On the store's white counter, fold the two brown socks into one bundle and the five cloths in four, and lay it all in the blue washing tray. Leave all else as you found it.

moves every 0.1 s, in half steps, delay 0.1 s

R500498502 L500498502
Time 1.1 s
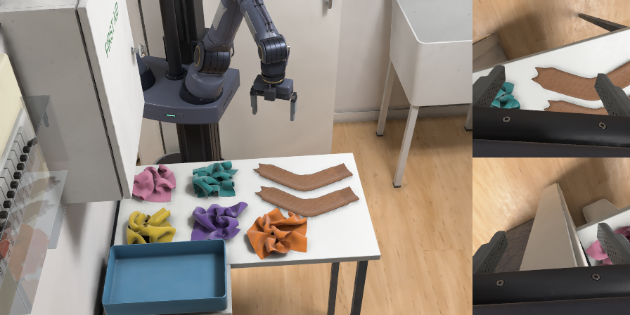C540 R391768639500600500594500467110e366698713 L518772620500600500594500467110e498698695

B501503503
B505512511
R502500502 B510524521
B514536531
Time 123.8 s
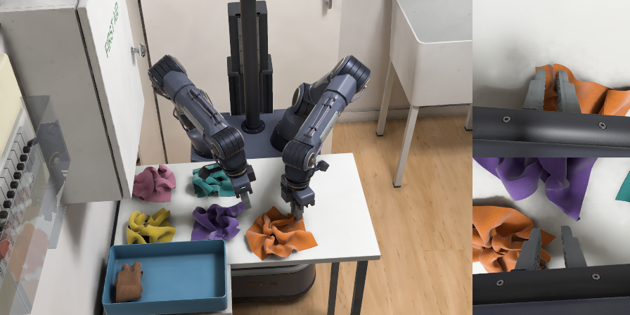C540 R495797552517599500477504597024e442727616 L531811550499600499544499410013e574733614

hold
L500502502
hold
L500502502500500500497
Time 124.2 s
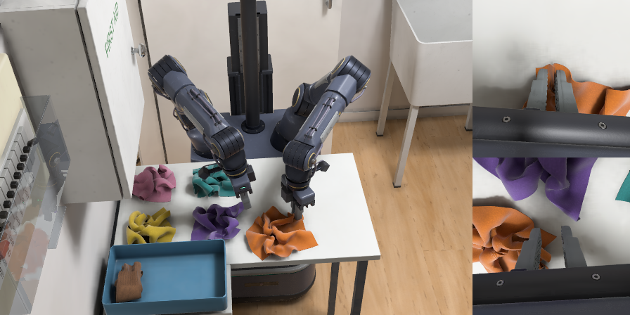C540 R495797552517599500477504597024e442727616 L531811550499600500543500410009e574733614

hold
L500502504500500498505
hold
L500502502502500500495
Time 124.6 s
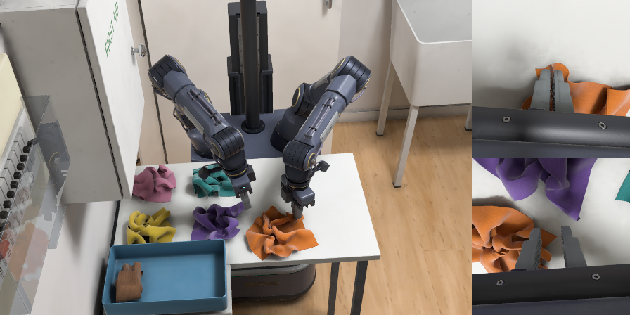C540 R495797552517599500477504597024e442727616 L531811550500600499543500410003e573733614

L502502502
L502502502500500500500
hold
hold
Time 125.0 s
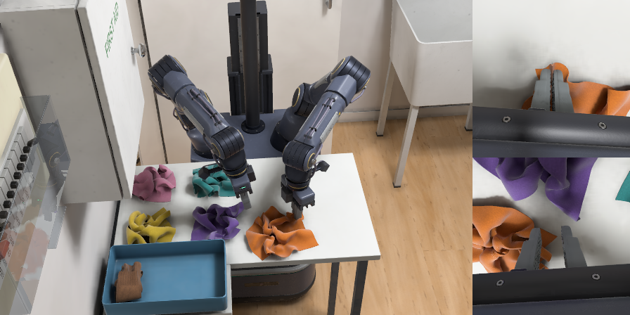C540 R495797552517599500477504597024e442727616 L531811550500600500543500410002e573733614

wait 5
L502496504
R502500502500500500506 L504490504
R504500502500500502500 L506484504
R504502502 L508482506
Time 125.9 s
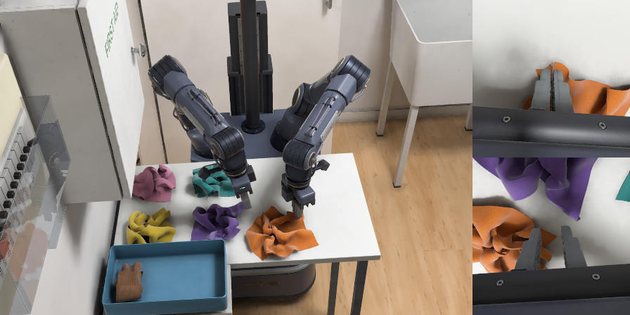C540 R496798552517599500477504597024e442727616 L532810550500600500543500410002e574733614

R506502502500500504500 L512484506500504502500
R510504504500500504505 L516486509500508506500
R516504505500500506500 L524488513500516510500
R518504505498500506500 L530490515498522512500
